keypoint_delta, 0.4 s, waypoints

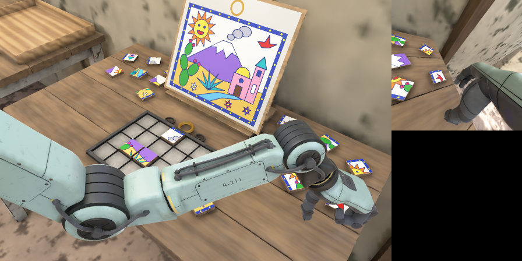R 293 604 380, 0 100 0, 100 0 -4, 76, tips 19 9 149, 30 104 150, 8 104 150, -13 48 80. Base. Camera 674, 0 68 73, 100 0 0

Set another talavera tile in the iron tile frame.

R501501503496500500505500500t500500500i500500500m500500500r500500499 B570503553
